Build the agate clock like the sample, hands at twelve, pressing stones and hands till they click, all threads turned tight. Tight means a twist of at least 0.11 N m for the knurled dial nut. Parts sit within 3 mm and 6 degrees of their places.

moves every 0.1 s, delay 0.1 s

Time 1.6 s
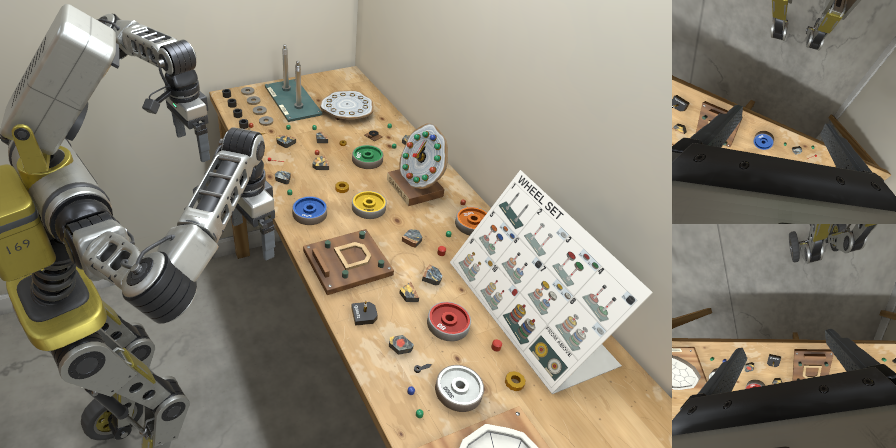C541 R464694464500600500440500580110e439657398 L423686531500600499440500580110e373644582

hold
R500497500 L500497500
R500491500e500491500 L500491500e500491500
R500485500e500485500 L500485500e500484500
R500484500e500484499 L500484500e500483501
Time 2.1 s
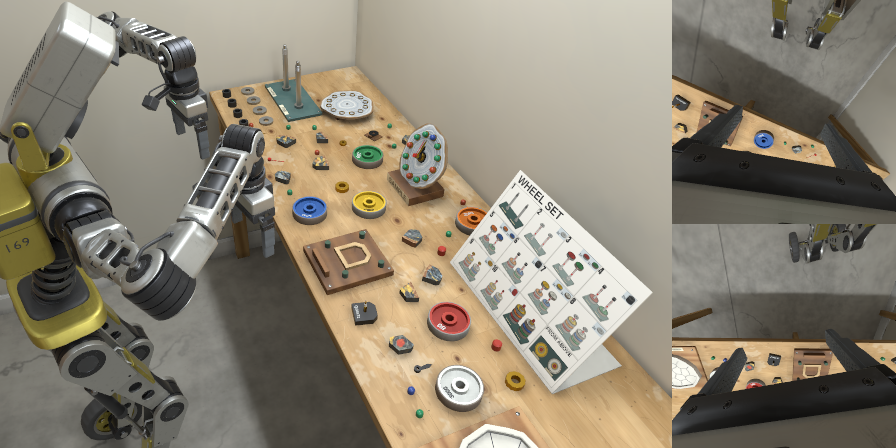C541 R464691464500600500440500580110e439655398 L423683531500600499440500580110e373642582

R500491500e500490500 L500490500e500489501
R500497500 L500497500
hold
hold
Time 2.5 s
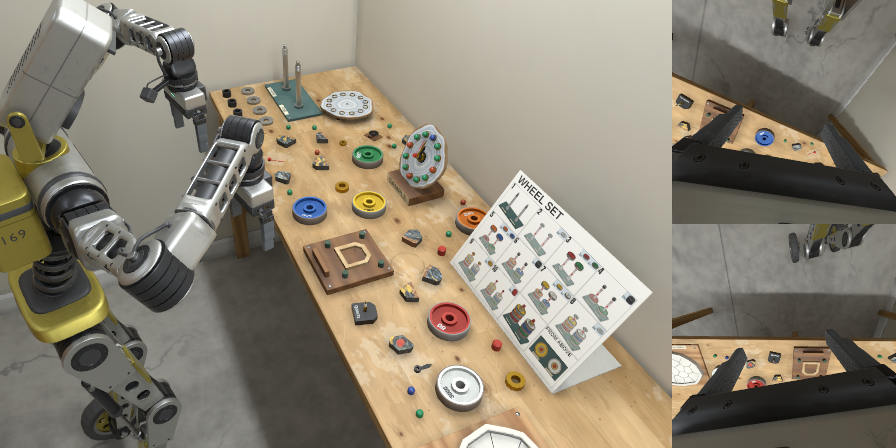C541 R464688464500600500440500580110e439651398 L423680531500600499440500580110e373637582

hold
L500499500500478500500
L500500500500457500500
L500500500500447500500
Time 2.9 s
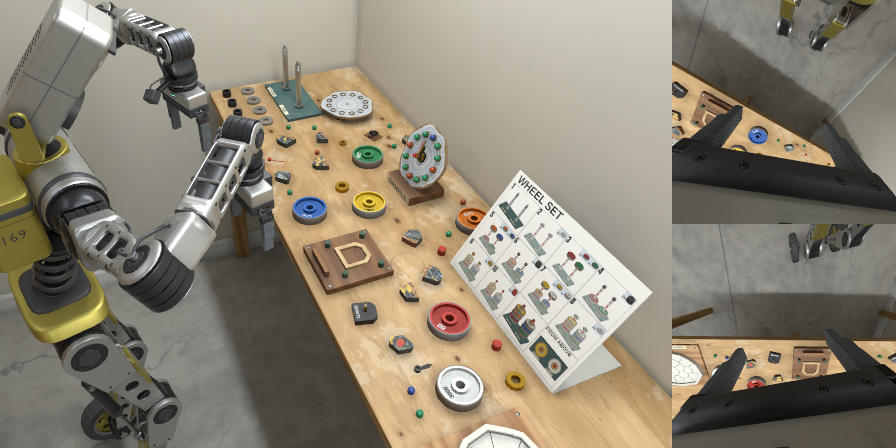C541 R464688464500600500440500580110e439651398 L423680531500600499425500566110e373637582

L500500500500447500500e491484493
L500500500500447500500
L500500500500447500500
L500500500500447500500e490485490
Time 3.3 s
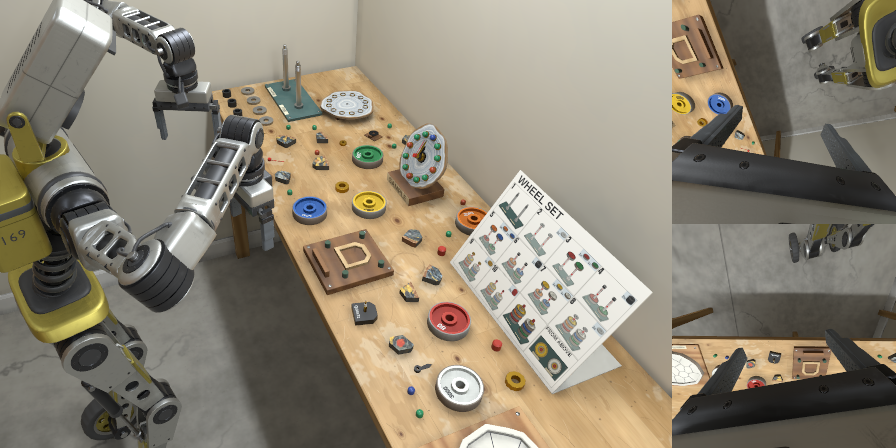C541 R464688464500600500440500580110e439651398 L423680531500600499400500494110e369631579

L500499500500446500500
L500499500500446500500
L500500500500447500500e491485487
L500500500500447500500
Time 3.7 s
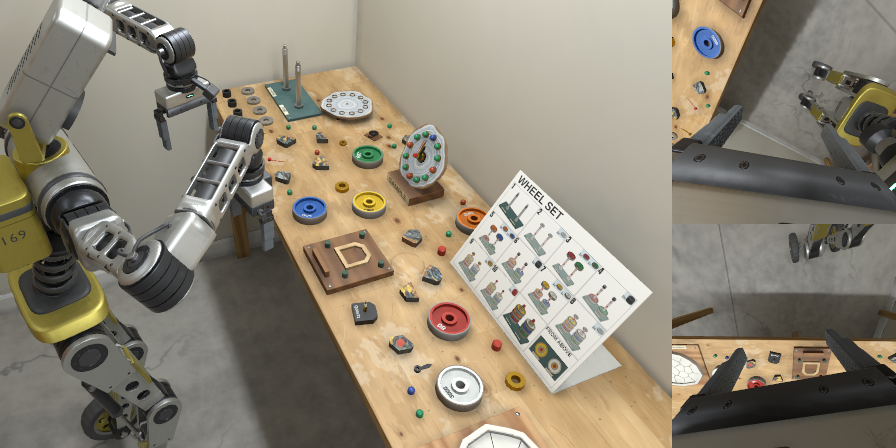C541 R464688464500600500440500580110e439651398 L423680531500600499434499425110e365625575

L500500500500447500500
L500500500500447500500
L500500500500447500500e490485481
L499500500500447500500
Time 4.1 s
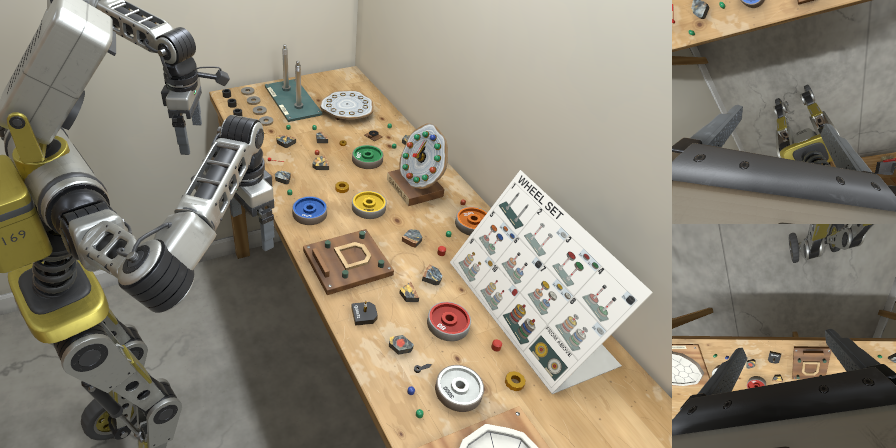C541 R464688464500600500440500580110e439651398 L423680531500600499506499400110e362619569

L499499500501450500500
L500500500500469500500
L501500500500489500500
hold
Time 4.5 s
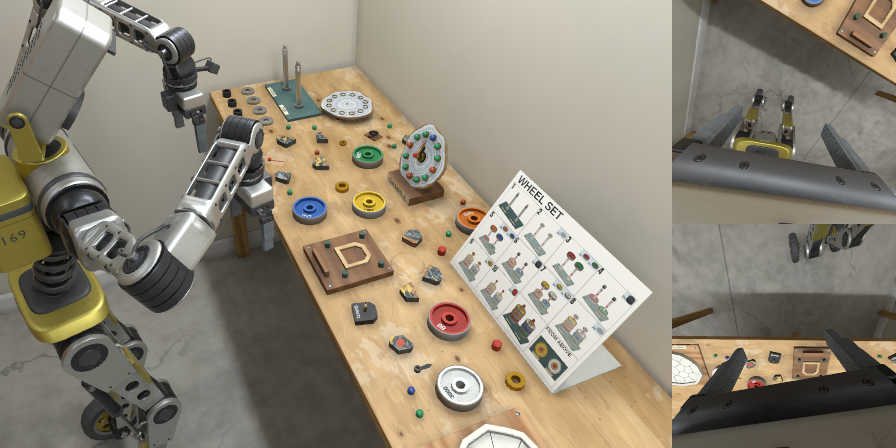C541 R464688464500600500440500580110e439651398 L423680531500600499559499419110e358614562

L500500500500500500500
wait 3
R501500499500502500500
R501500498500504500500
R501499497500506499500
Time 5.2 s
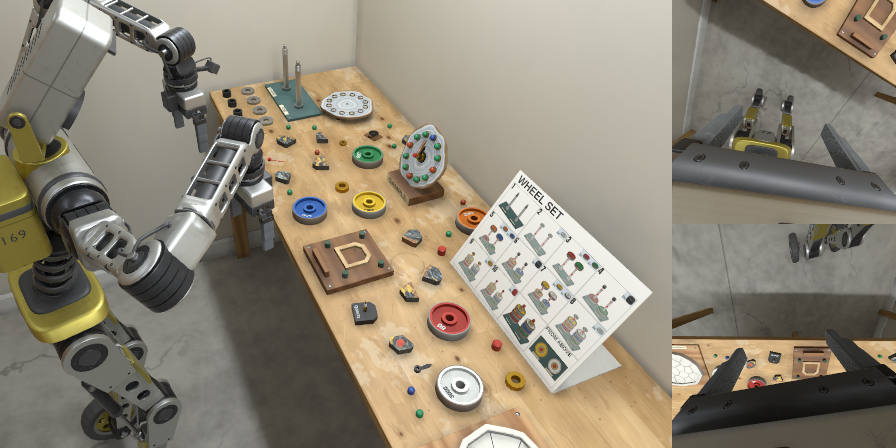C541 R464688464500600500441500581110e439651398 L423680531500600499560499420110e358614562

R502499495500508499500e496500496
R502500494501509499500e495500496
R503500494501511499500e495502495
R503500493501513499500e496504495
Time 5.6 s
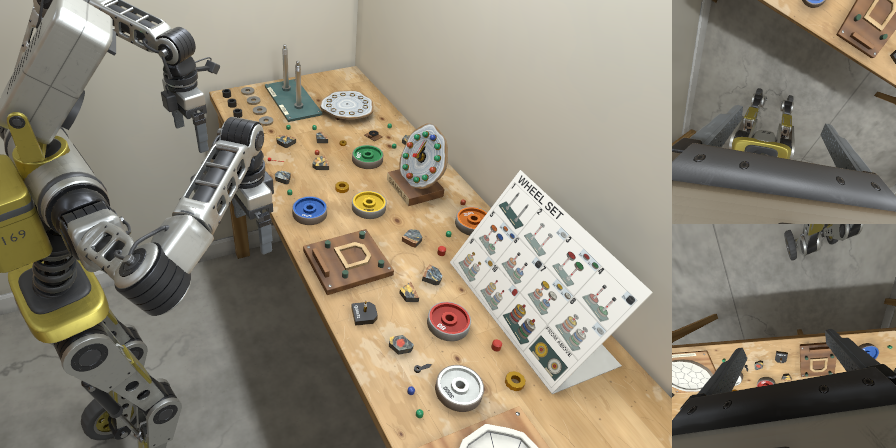C541 R464688462501600500450500587110e438651397 L423680531500600499559499420110e358614562

R503499492501515499500e495503495
R503499491501517499500e495504494
R503500490501518499500e495505494
R504501490502520500500e494505493
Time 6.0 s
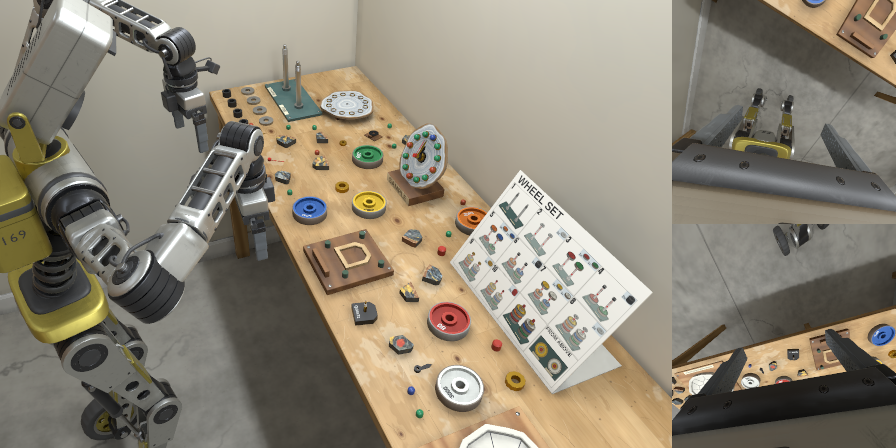C541 R466687458503600502471499596110e436653394 L423680531500600499559499420110e358614562

R504501490502521500500e494506493
R503501490502522499500e494507493
R503502490502523499500e494508493
R503503490503524500500e495509494
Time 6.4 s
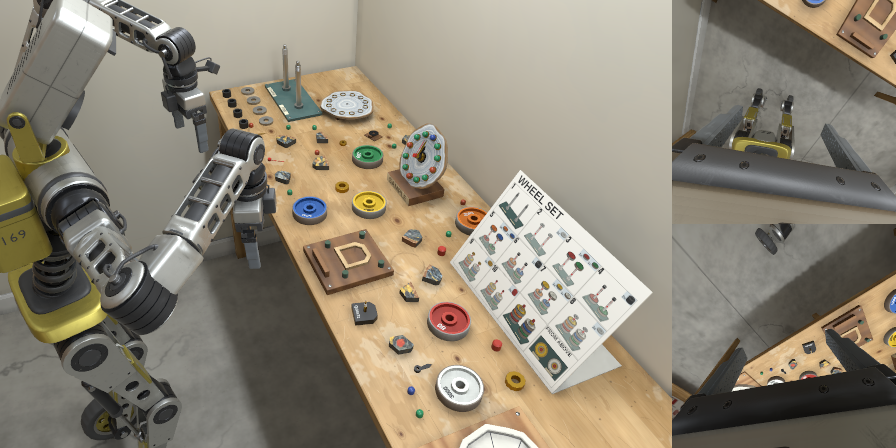C541 R467688454504600504501496600110e433656391 L423680531500600499559499420110e358614562

R503503490503525501500e495509494
R503503491503526501500e496511494
R503504492504527501500e497512495
R503505494504527501500e498514495
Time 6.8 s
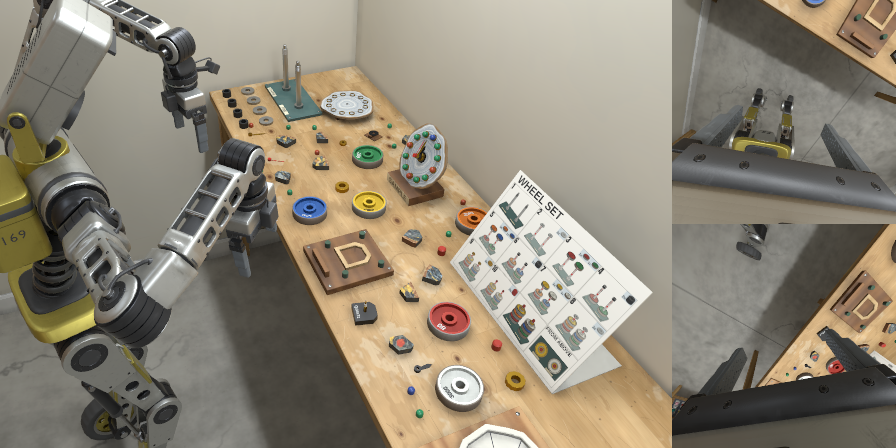C541 R468689450505600506537492592110e431660389 L423680531500600499559499420110e358614562

R503505495504527502500e498511496
R503505495504527502500e499513497
R504505497504528502500e501514498
R503505499503528502500e503514499
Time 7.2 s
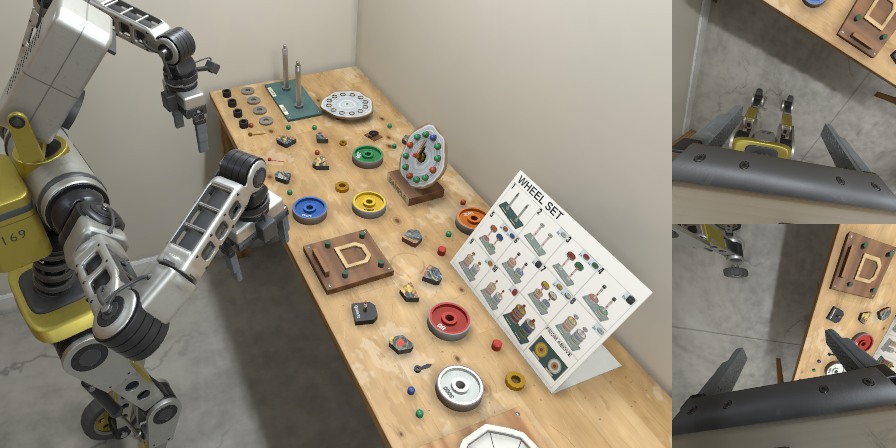C541 R470691448506599510567489573110e430666387 L423680531500600499559499420110e358614562

R503505499503528503500e503511500
R503505501504527503500e504511501
R504504502504527502500e504511501
R504503503503526502500e507510503
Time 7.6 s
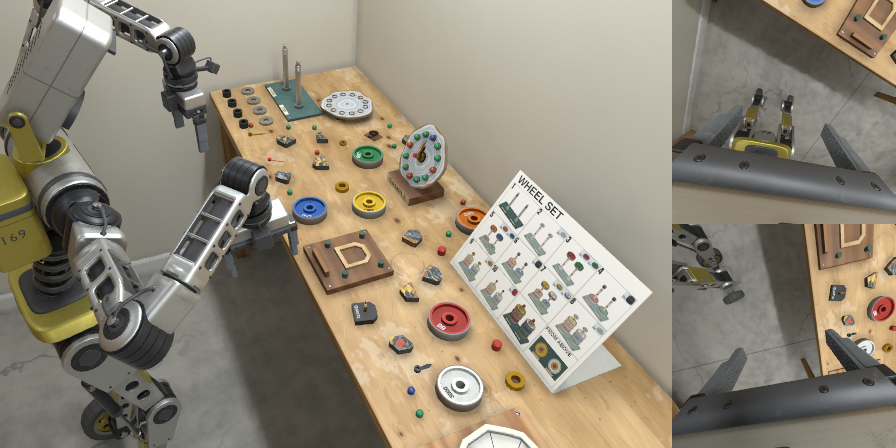C541 R471693447507599513593489535110e431671387 L423680531500600499559499420110e358614562

R504503504503526503500e507508503
R504502504503526503500e506507503
R504501505502526502500e506507504 Le500501500
R504501505502526501500e507505504
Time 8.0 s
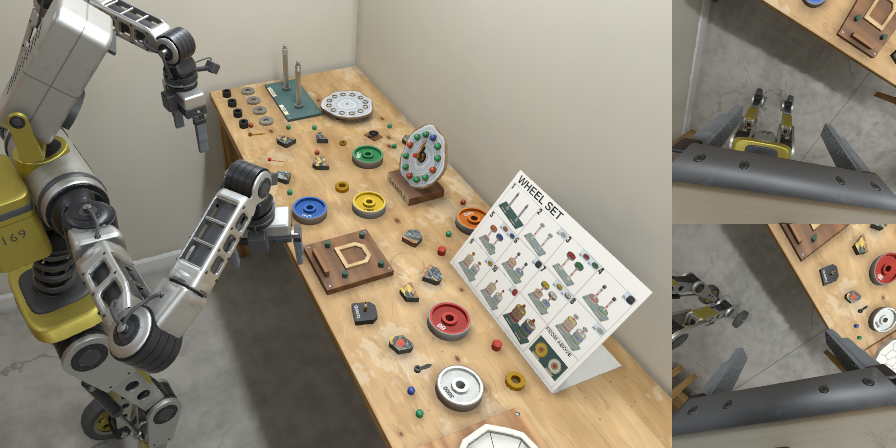C541 R473695449509599514600492497110e433675388 L423680531500600499559499420110e358614562

R504500506502525501500e507504504
R504499505502524501500e507503505 Le500498498
R505498505502524501500e507501504
R504497505502524500500e506499503
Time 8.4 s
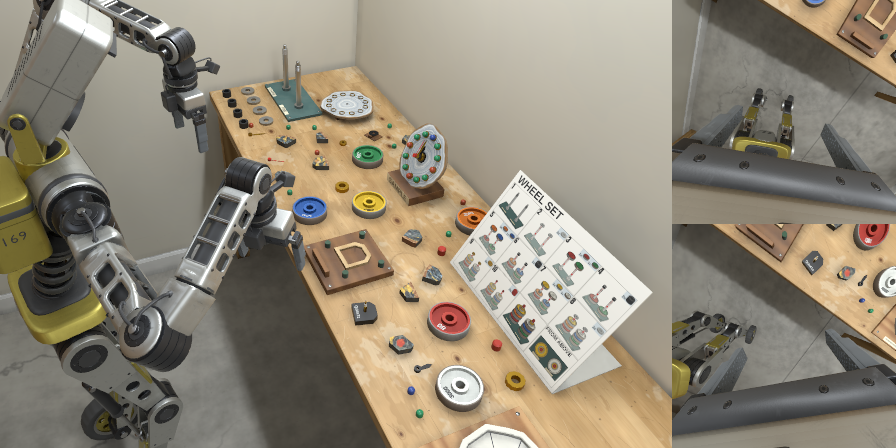C541 R475695451512598513592494461110e437677390 L423680531500600499559499420110e358614561

R504497504502523500500e506499504
R504496503502522499500e506498503
R504496503502522499500e504497504
R504495502502521499500e505497504
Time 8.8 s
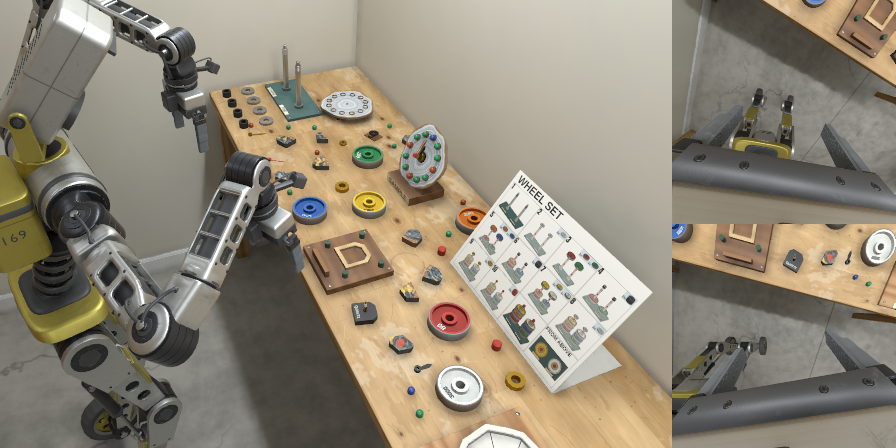C541 R477693453516598511573496432110e439676392 L423680531500600499559499420110e358614561

R504495502502520499500
R504495501502519499500
R504495500501518498500
R503495500501517498500e502495503
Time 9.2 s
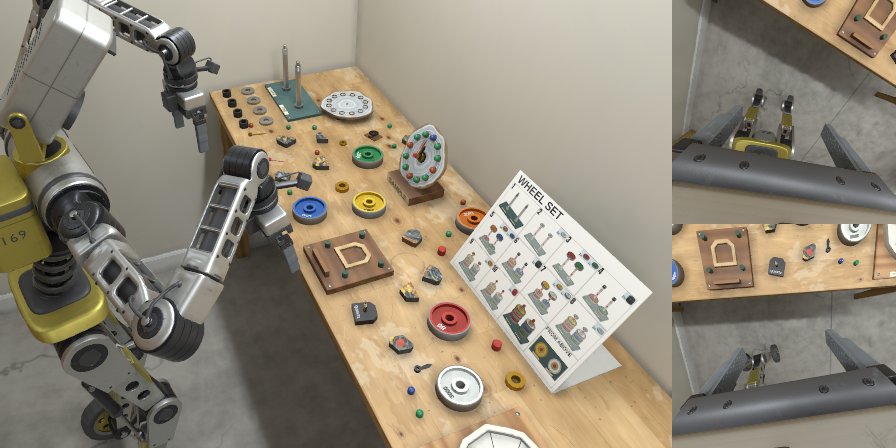C541 R478691454521597508550497413110e441675393 L423680531500600499559499420110e358614561

R502495500502516498500e502497502
R503495499502515498500e502498502
R503496498501513498500e502499502
R503496499501512498500e502498502 L500499500
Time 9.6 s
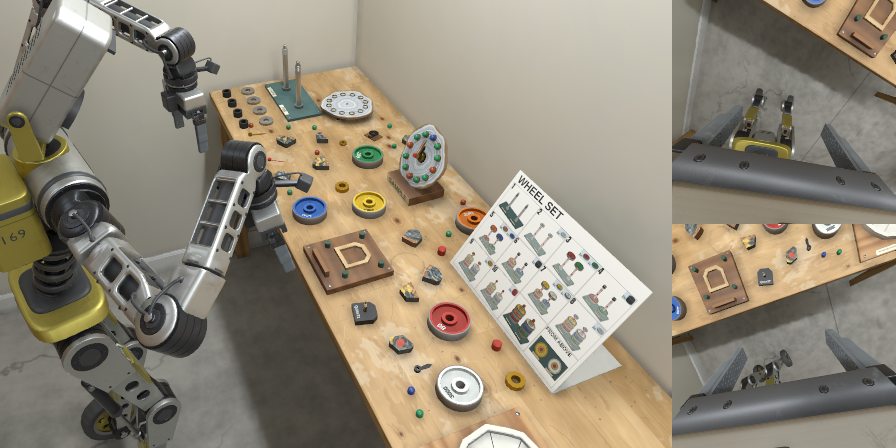C541 R479689453525597505527498404110e442674394 L423680531500600499559499420110e358613561

R502496499501511498500e502499502
R501496499501509499500e501499501
R501497499501507499500e500499501
R501498499501506499500e500499500
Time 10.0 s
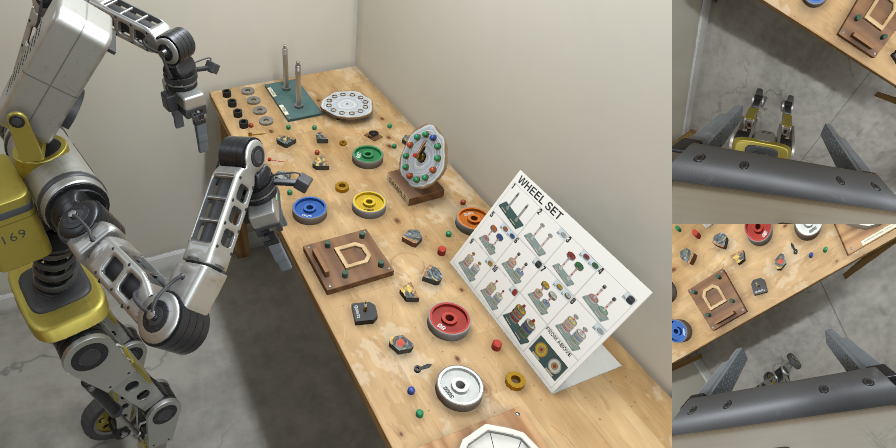C541 R480687453528596502511499401110e443673395 L423680531500600499559499420110e358613561

R501499499501504499500e500500500
R501499499501503500500e500500500
Re500500500
Re500499500
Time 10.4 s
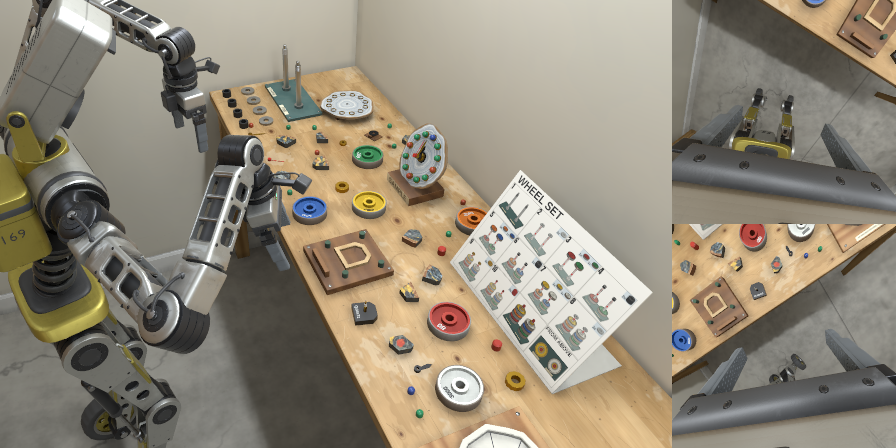C541 R481687452529596501504500400110e443673395 L423680531500600499559499420110e358613561

Re500500500
Re500500500
Re500500500
hold
hold
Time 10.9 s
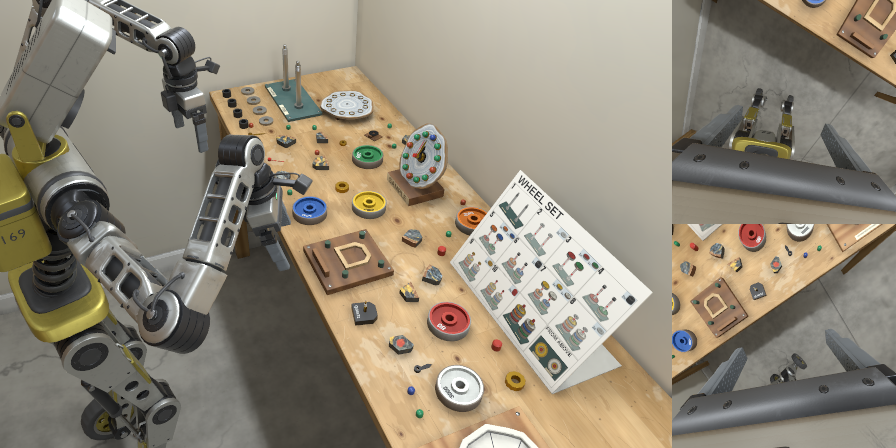C541 R481687452529596501504500400110e443673395 L423680531500600499559499420110e358613561

R506510504500500499464
R513521509500499498500
R520531513
R524536515500498498500
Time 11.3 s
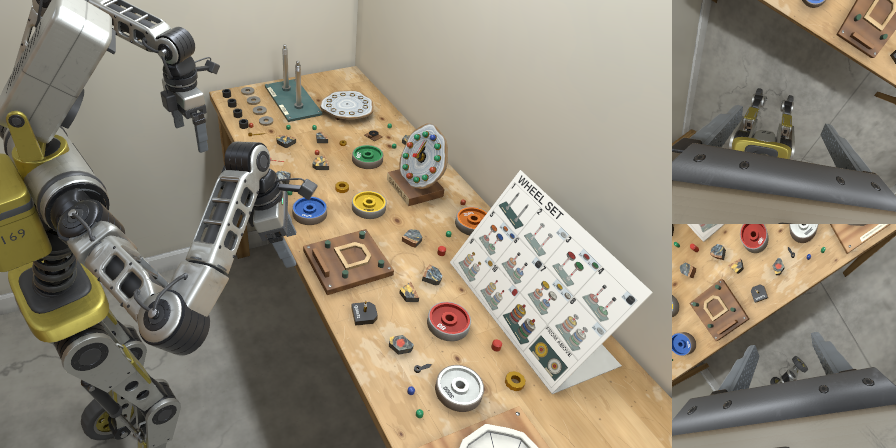C541 R484692455531595502505500400074e443673395 L423680531500600499559499420110e358613561

R526540517500498498500
R526541518500498497500
R527542518500498497500
R527541518501498497500
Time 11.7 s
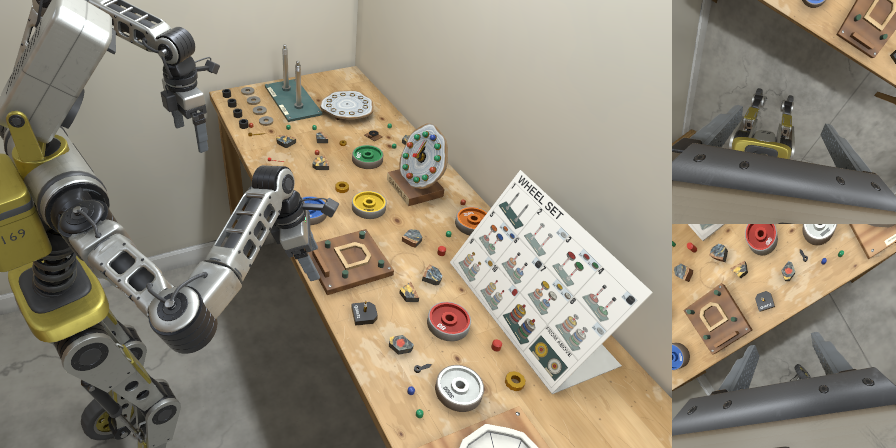C541 R496709462533594502507500400074e445674397 L423680531500600499559499420110e358613561

R527541519501498498500
R527542519500498498500
R528542518500498497500
R527541518501498497500e516505520
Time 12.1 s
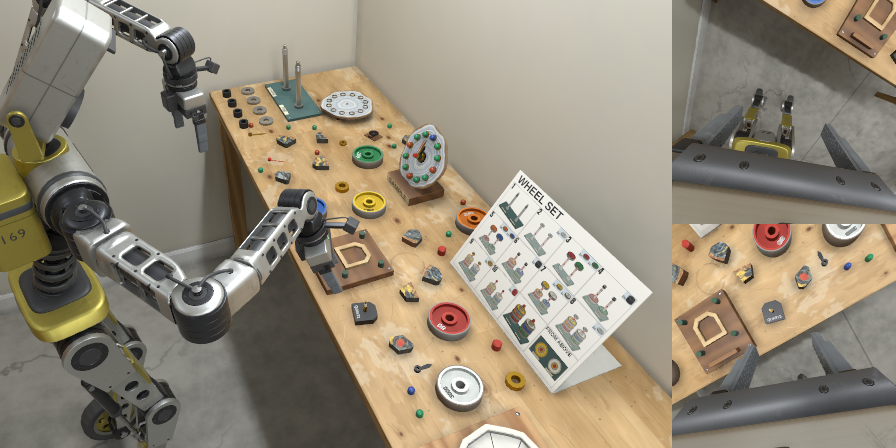C541 R507727469536593503510499400074e451676404 L423680531500600499559499420110e358613561

R524540516501498497500e514505521
R521537514
R514531509500499499500
R507523505500499499500
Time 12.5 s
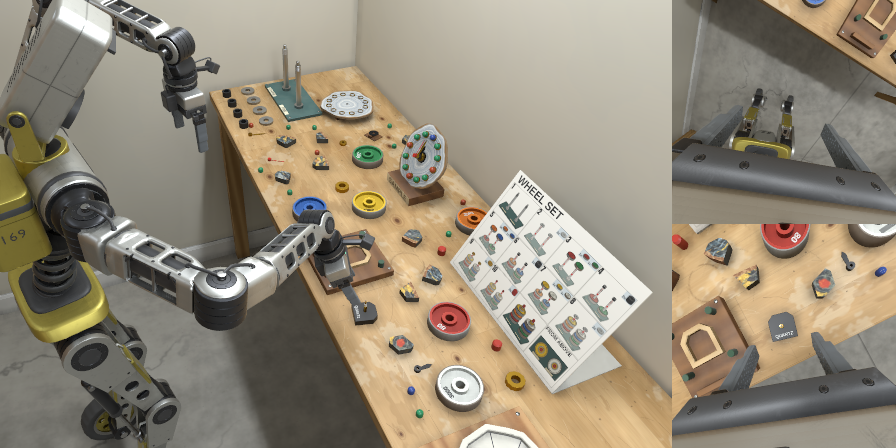C541 R517744476538592504512500401074e457679412 L423680531500600499559499420110e358613561

R502512502
hold
hold
hold
R503510500500499500500
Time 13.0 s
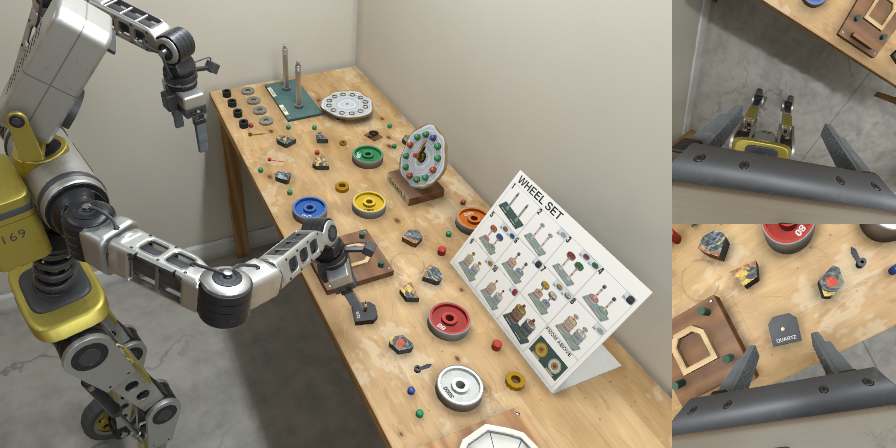C541 R518748476539592505513500401074e458681415 L423680531500600499559499420110e358613561

R507521500500498500500
R510528501
R511528502
R510525502
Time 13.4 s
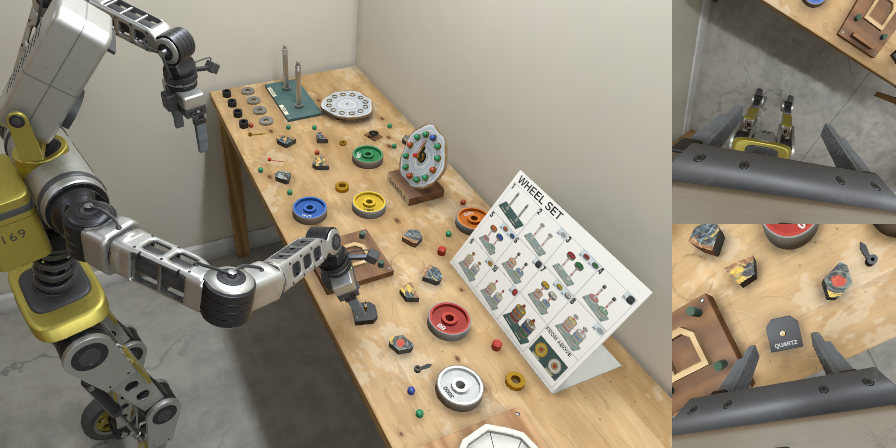C541 R520756476539592505514500401074e459683417 L423680531500600499559499420110e358613561

R508520501
R505511500
hold
hold
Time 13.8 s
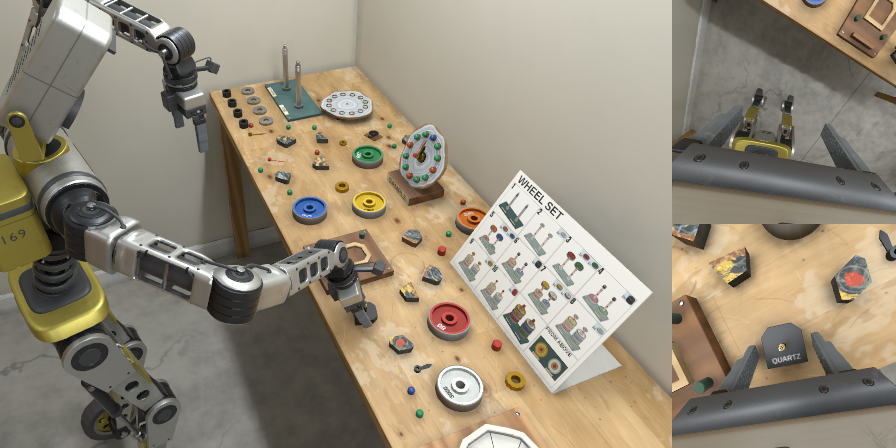C541 R524764477539592505514499401074e461687421 L423680531500600499559499420110e358613561

R500499500500500500460
R500500500500500500460
R500500500500500500460
R500500500500500500490
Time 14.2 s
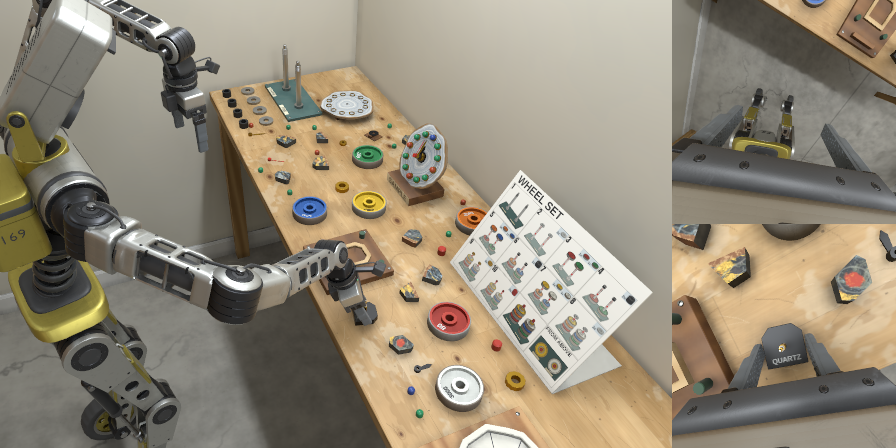C541 R524764477539592505515500401055e461687421 L423680531500600499559499420110e358613561

R500498500500500500490
R500487501500500500490
R500475502
R499465508500499500500
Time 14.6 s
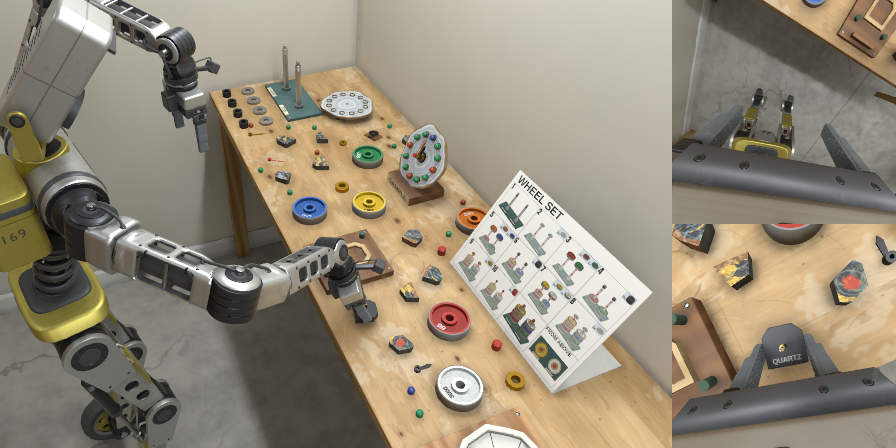C541 R524761477539592505515500401055e461686421 L423680531500600499559499420110e358613561

R498461517500497500500
R496464531500495500500e507487514
R495470542500493500500
R495476549500492500500
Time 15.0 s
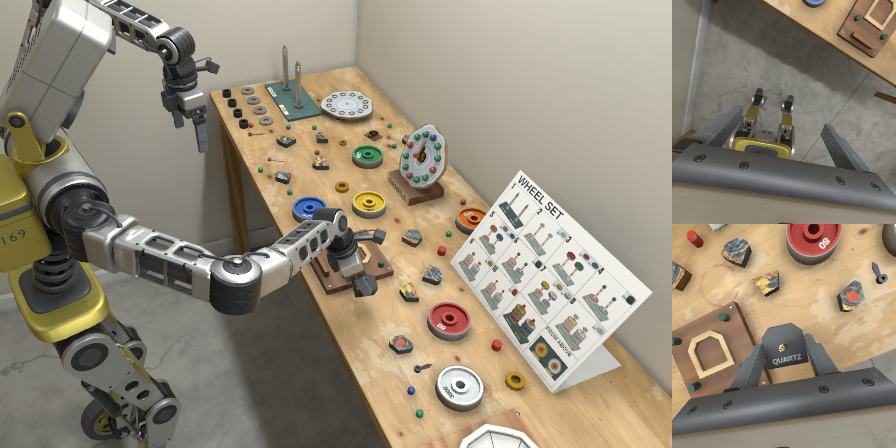C541 R523746487539592508520500402055e462681422 L423680531500600499559499420110e358613561

R494482552500492500500
R494493553500492500500
R494505552500492500500
R495520545500493500500
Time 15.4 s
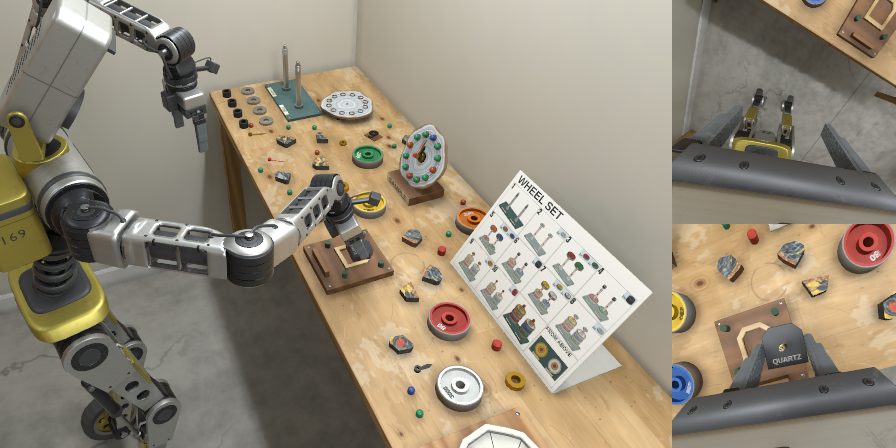C541 R520740509537592512531500405055e466680437 L423680531500600499559499420110e358613561

R496529537500494500500
R498530522
R499523510501498499500
R500512503
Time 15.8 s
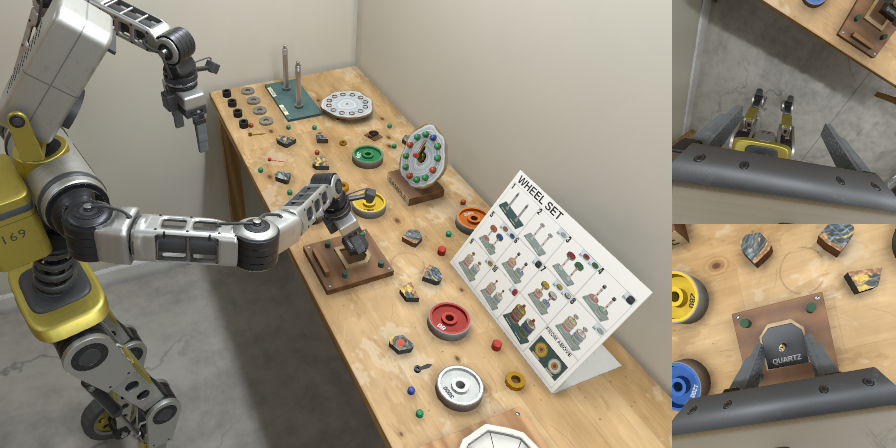C541 R519751522536592514538499407055e467685451 L423680531500600499559499420110e358613561

hold
hold
hold
R498505499
R497509499
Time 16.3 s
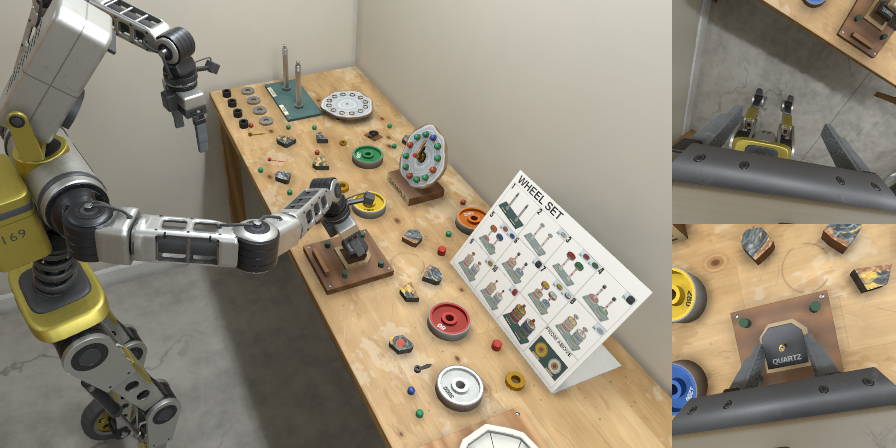C541 R519753522537592515539500408055e467686451 L423680531500600499559499420110e358613561

R498508500
R499503500
R500503500
R500505500
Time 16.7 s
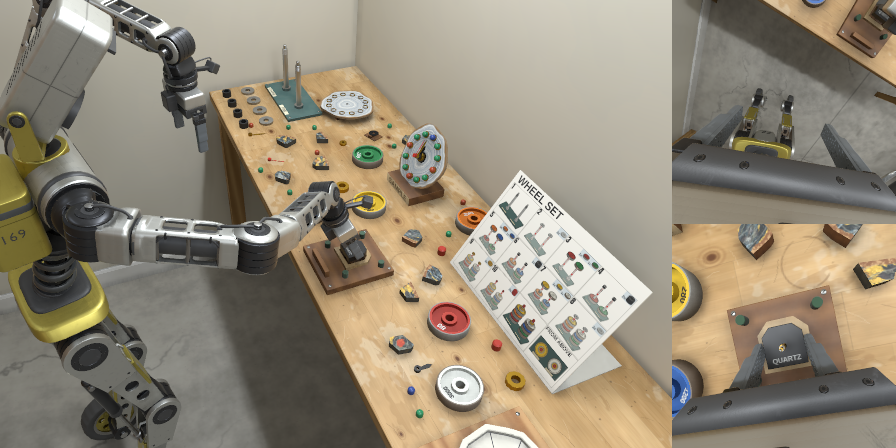C541 R518756522537592515539500408055e467688451 L423680531500600499559499420110e358613561

R500506500
R500505500
R500503500
hold
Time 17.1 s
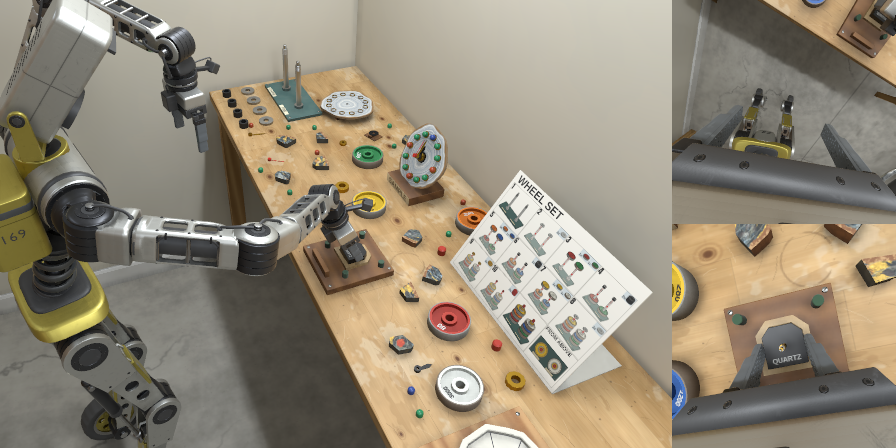C541 R518758522537592515539500408055e467689452 L423680531500600499559499420110e358613561

hold
R500502500
R500504500500500500519
hold
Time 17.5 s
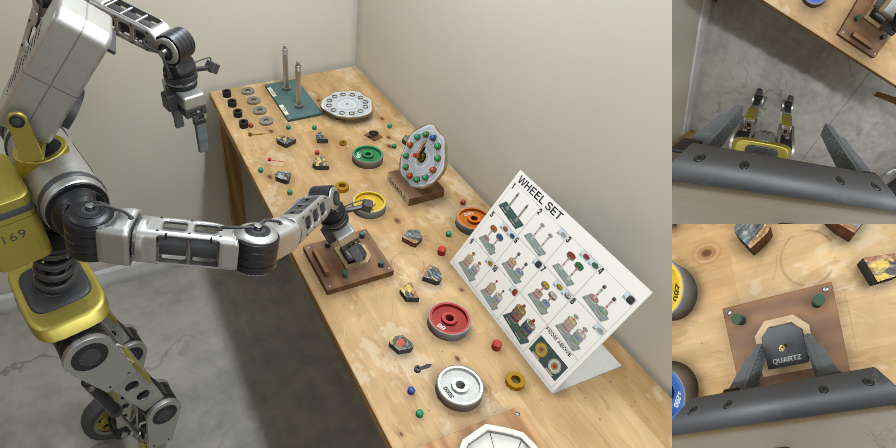C541 R518759522537592515539500408055e467689452 L423680531500600499559499420110e358613561

hold
hold
R500498500
R500489500
R499478499
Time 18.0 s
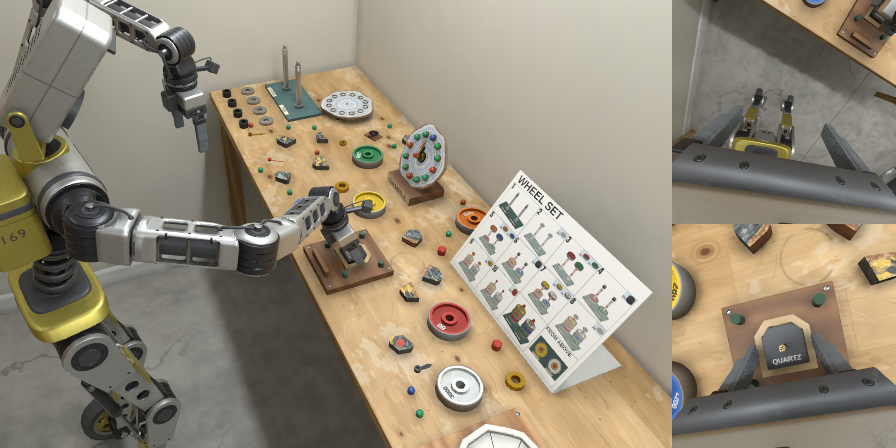C541 R518759522537592515539500408074e466689452 L423680531500600499559499420110e358613561

R495468498e503482493
R489464495499499501500
R478469489499496502500
R466478484499494503500
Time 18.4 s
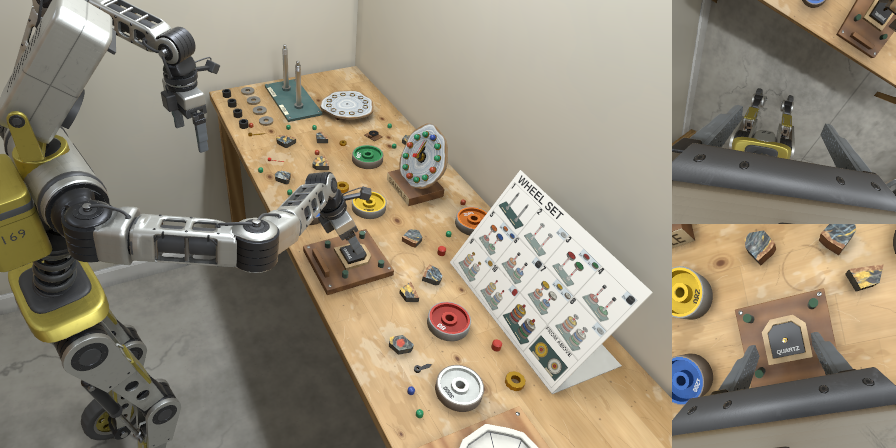C541 R516747521536592515539499408074e467683448 L423680531500600499559499420110e358613561

R459485480498493503500
R455490479498493503500
R454493479498493503500
R454495478498492503500
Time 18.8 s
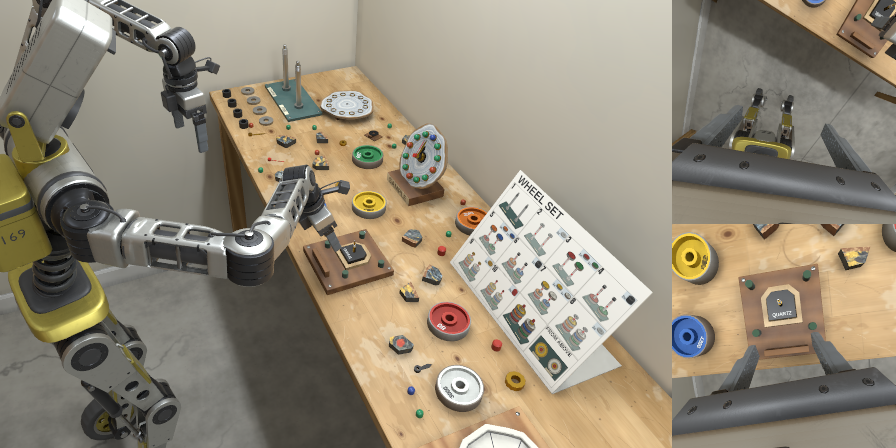C541 R502740515532593516547499412074e466679435 L423680531500600499559499420110e358613561

R456495479498492503500e493495474
R460495481499493503500e493495478
R469496486499495502500e494497484
R479498490499497502500
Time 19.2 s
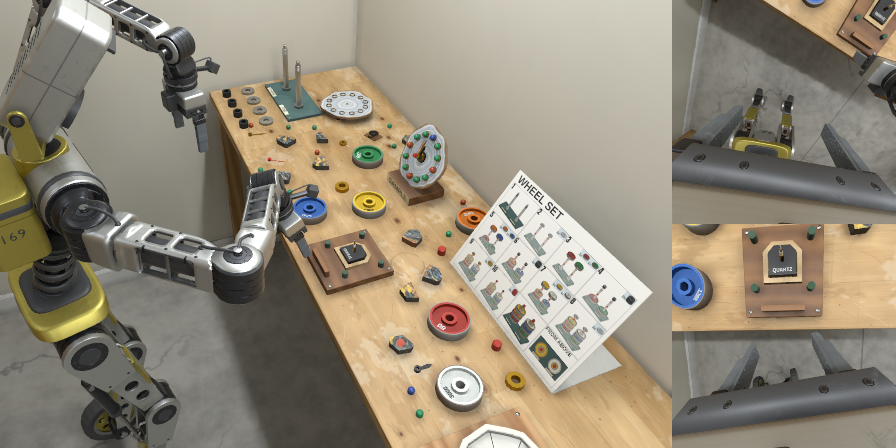C541 R481737505526595517557499418074e463677424 L423680531500600499559499420110e358613561

R489499495
hold
hold
hold
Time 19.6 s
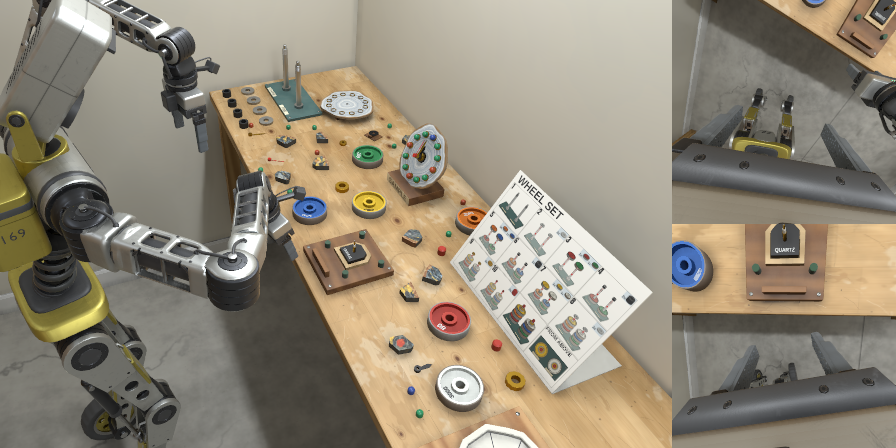C541 R475736502524595517559500419074e461677421 L423680531500600499559499420110e358613561

B501500502
B504500508
B509500517
B515500527
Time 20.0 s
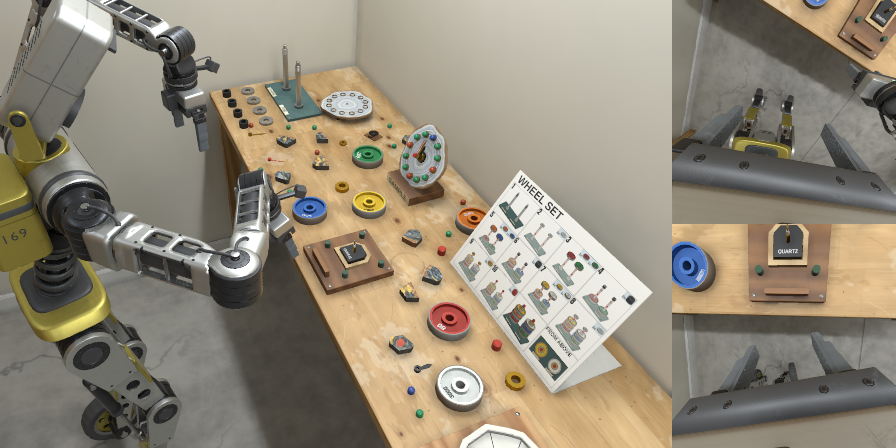C541 R476736505524595518560500420074e463677422 L423680533500600499561499421110e358613562

B520501535
B524501543
R500500501 B528501551
L500500501 B531502559
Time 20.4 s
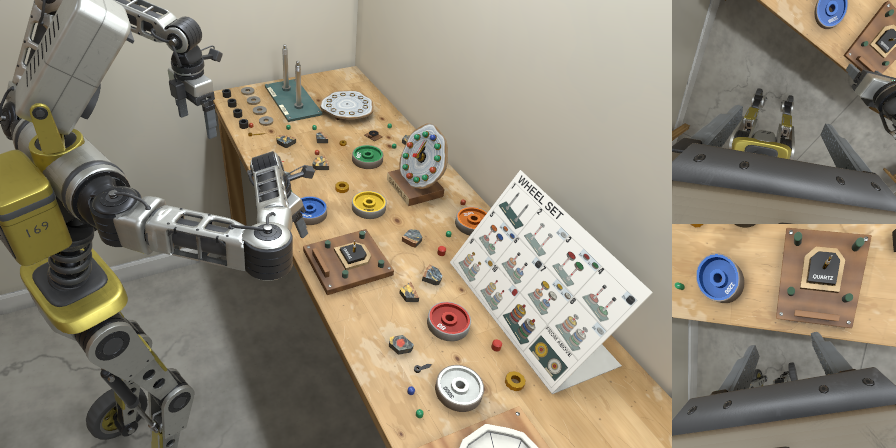C541 R480736524522595520569500428074e474677439 L424680546500600499569499428110e357613567

R500500502 B535502565
R500500502500499500500 B538502570
R500500501 L499500501 B540503575
B542503578
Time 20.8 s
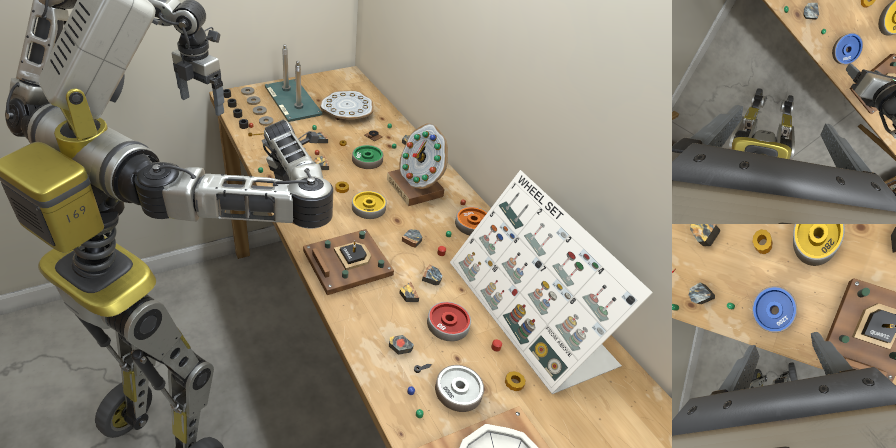C541 R482736560517595524582500443074e492677473 L423680570500600499582499443110e353613577

B544503581
B545503583
B545504583
B544504582
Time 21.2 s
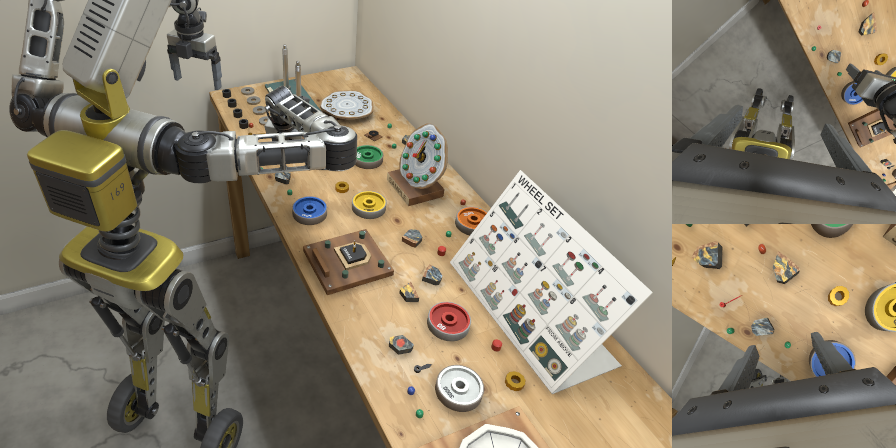C541 R474736603511596528594500465074e505677520 L414680598500600499593499464110e345613588

B543504581
B542503579
B541503576
B538502571
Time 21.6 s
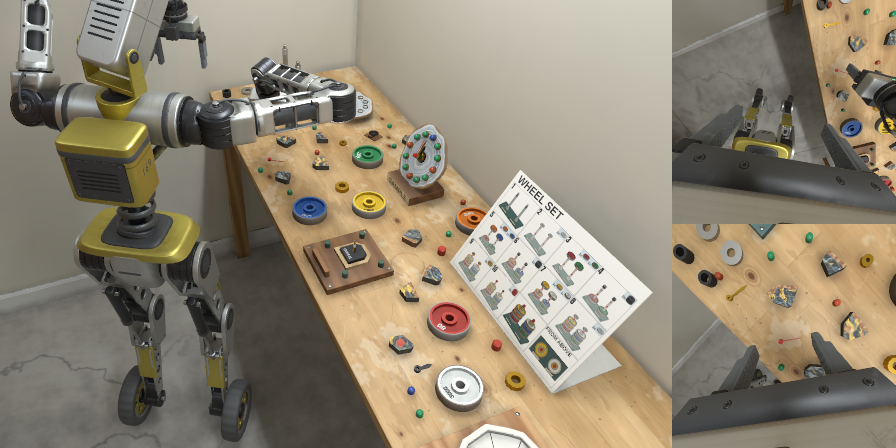C541 R456736641504596529599500488074e506677569 L399680623501600499599499487110e334613596

B535502565
B532502559
B528502552
B524501545
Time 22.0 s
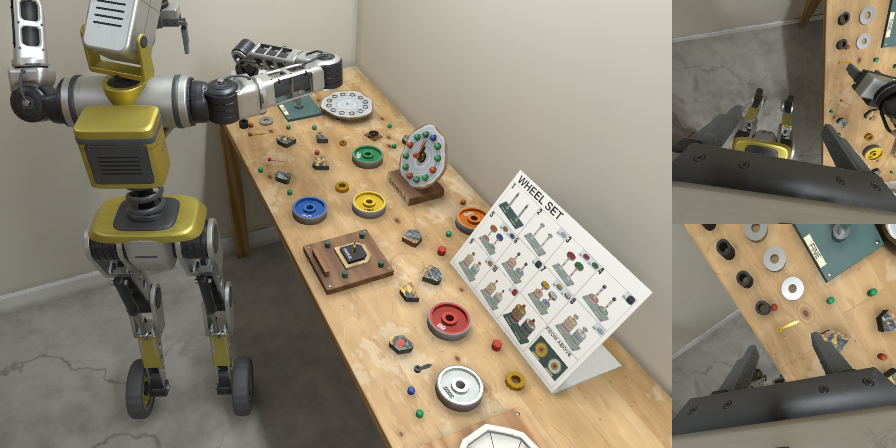C541 R436736669498596530600500507074e498677609 L384680640501600500600499506110e324613601

L501500499 B520500536
B515500528
R501500499 B510500519
B505500510
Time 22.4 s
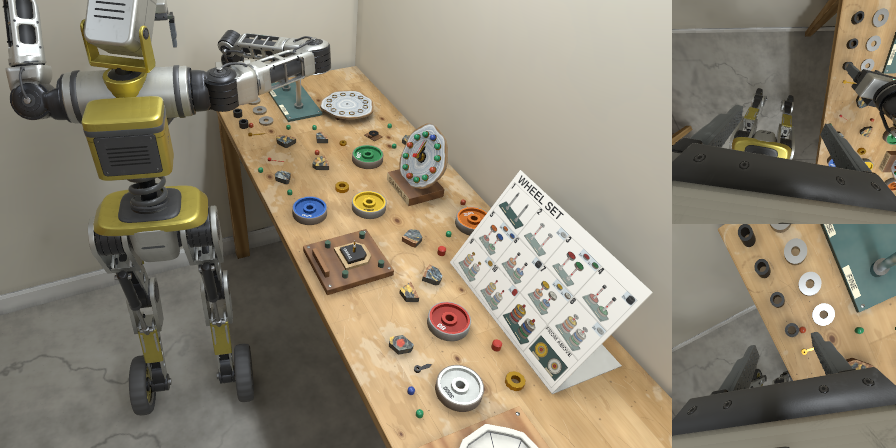C541 R424737682495596529599500517074e491677631 L374680648501600500599499516110e319613603

R501499499500501500500
hold
R501500500 L501500500
hold
